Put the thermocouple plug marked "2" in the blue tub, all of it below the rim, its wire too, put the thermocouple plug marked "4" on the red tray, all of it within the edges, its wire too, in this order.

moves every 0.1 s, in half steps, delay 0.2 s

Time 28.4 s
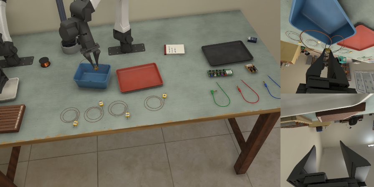C549 R331693430519516403597513521075 L437696462522586453590502545015

hold
L511504509
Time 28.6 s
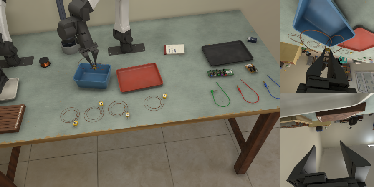C549 R331693430519516403597513521075 L437696463522586453589502545015

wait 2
L483520492492496508500
L461538480485496523500
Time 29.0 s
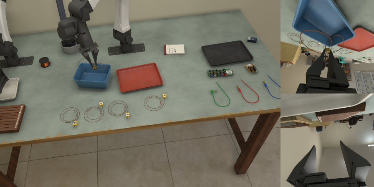C549 R331693430519516403597513521075 L437696463522586453589502545015

L455564473483494529500
L457584472482492532500
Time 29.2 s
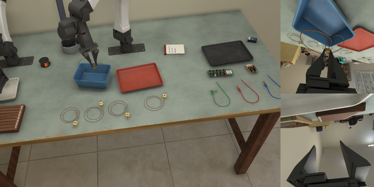C549 R331693430519516403597513521075 L437697463522586453589503546015

L468596482487494527500
L481600491492496517500
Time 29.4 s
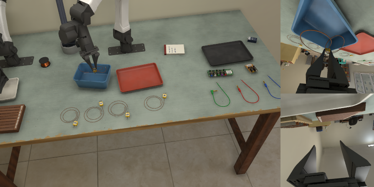C549 R331693430519516403597513521075 L435704462519585452588507547015

L489588497497498511500
L491574498502498506500
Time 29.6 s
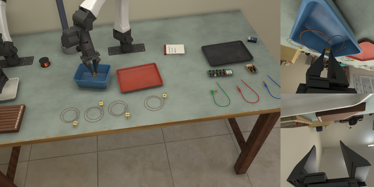C549 R331693430519516403597513521075 L435711462516585451587511548015

L494558500503498503500
L497542503503498503500
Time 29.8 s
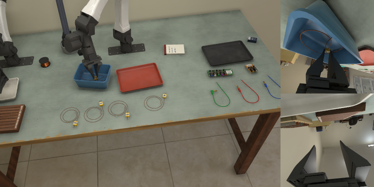C549 R331693430519516403597513521075 L435717463516586451587510548015

L499530502
hold
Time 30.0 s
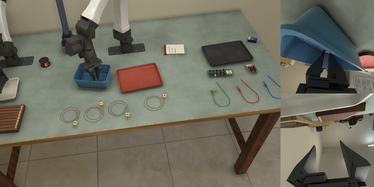C549 R331693430519516403597513521075 L434720463516586452587510548015

hold
hold
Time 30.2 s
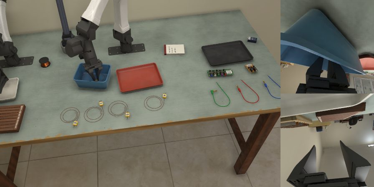C549 R331693430519516403597513521075 L435721463516586452587510548015

L499514502503498503511
hold
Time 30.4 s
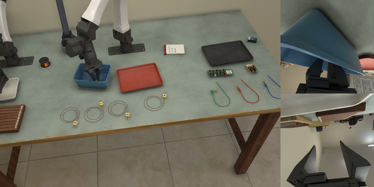C549 R331693430519516403597513521075 L435721463516586452587510548015

hold
L501514502502498501500
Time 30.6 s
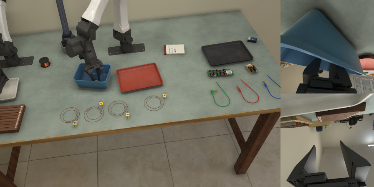C549 R331693430519516403597513521075 L434721463516586452587511548026

L504508505
L510480514508498498500
L517446522511496495500
L520404526
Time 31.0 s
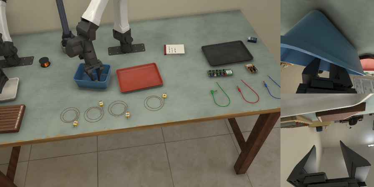C549 R331693430519516403597513521075 L434721463516586452587511547026

L512366515506496498500
L500358500495498505500
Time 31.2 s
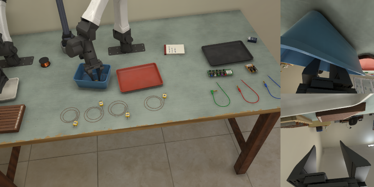C549 R331693430519516403597513521075 L436720465518587454588507548026

L495382495494498508500
L501426502497498505500
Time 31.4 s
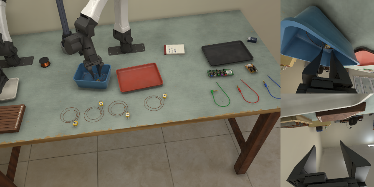C549 R331693430519516403597513521075 L435710464517587453587508548026

L504464507
hold
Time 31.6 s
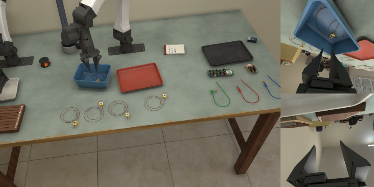C549 R331693430519516403597513521075 L434701462515585450587513548026

hold
L514494496499512502500
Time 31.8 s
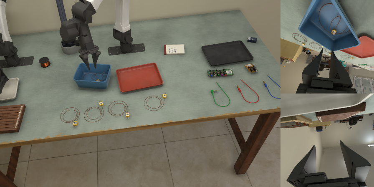C549 R331693430519516403597513521075 L434699463515586451587512548026

L527500484497526505500
L559502473495536505500
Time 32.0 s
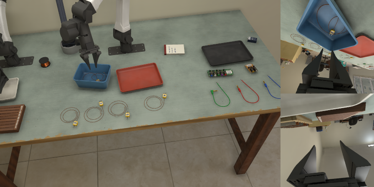C549 R331693430519516403597513521075 L435699463516586452587511548026

L590506465495542505503
L614506461494548502500
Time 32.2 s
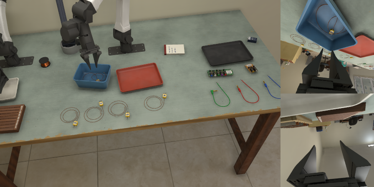C549 R331693430519516403597513521075 L437699462514586451588511545026

L625506457491554498500
L628510459491560496500
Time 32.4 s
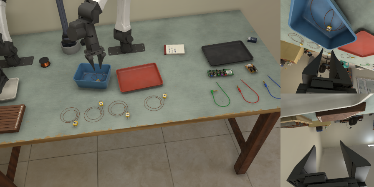C549 R331693430519516403597513521075 L445700460511586451590512541029

L630514460490564492500
L638504450485566490500
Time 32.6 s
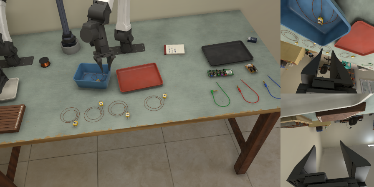C549 R331693430519516403597513521075 L455700457508586450593512536029

L645494438479566485504
L647496433481566482500
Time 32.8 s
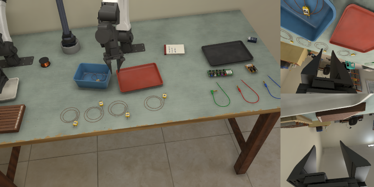C549 R331693430519516403597513521075 L466701455505586448595511528029

L649500432480564481505
L651500430478562479500
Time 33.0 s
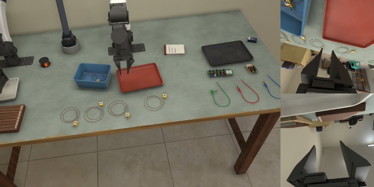C549 R331693430519516403597513521075 L477702453502584446598509518029

L656508432478558479500
L653522439482550480500
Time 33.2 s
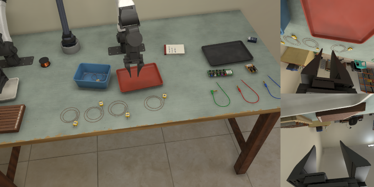C549 R331693430519516403597513521075 L489703449499584446599507508029

L646534443485542483500
L616540454489530489500
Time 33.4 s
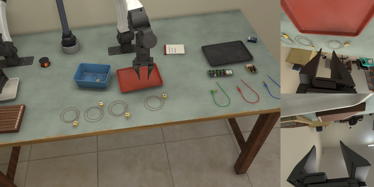C549 R331693430519516403597513521075 L500705446497582444600503499034

L583536463492520492500
L550524472
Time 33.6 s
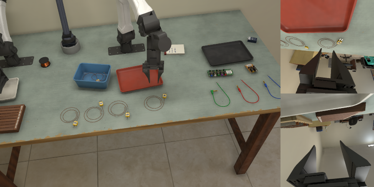C549 R331693430519516403597513521075 L510708443495582443600501492034

hold
hold
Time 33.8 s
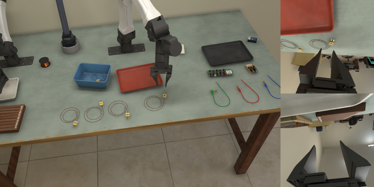C549 R331693430519516403597513521075 L516712442494582443599500488034

hold
hold
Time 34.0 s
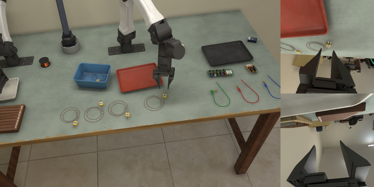C549 R331693430519516403597513521075 L517714442493582444599499487034

hold
hold
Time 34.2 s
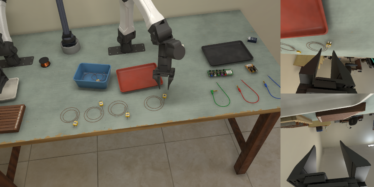C549 R331693430519516403597513521075 L517713441493582443599499486034

L512498461490502501500
L511508443486502504500
L507528444487502506500
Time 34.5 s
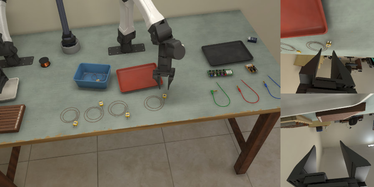C549 R331693430519516403597513521075 L517713441493582443599499486034

L500548456490500509500
L494556479495500512500
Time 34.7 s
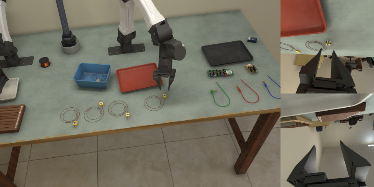C549 R331693430519516403597513521075 L518715438492581442599499485034

L489554497499498511500
L485546506
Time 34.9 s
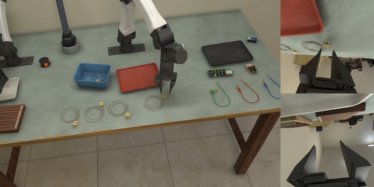C549 R331693430519516403597513521075 L518718436491580441599500485034

L484538509503498510500
hold
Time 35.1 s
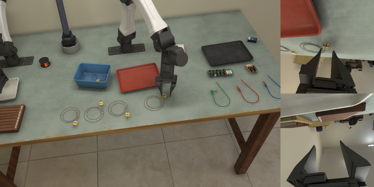C549 R331693430519516403597513521075 L518720437490580441599502485034

L490520501500500506466
hold
